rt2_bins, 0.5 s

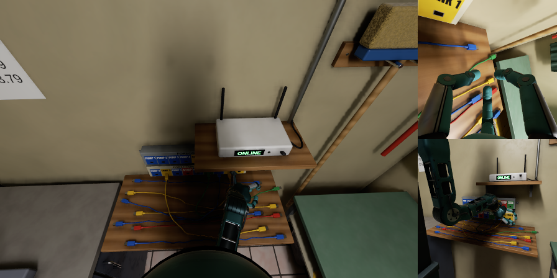R 478 -213 987, 38 -72 -58, -63 -66 40, 31, tips 0 -24 152, 21 12 152, -21 12 152. Base. Camera 110 -2 1733, 68 -2 -73, -3 -100 0

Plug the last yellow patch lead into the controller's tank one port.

0 116 111 117 150 139 65 202 128 128 128 128 128 128 128 128 128 128 128 128
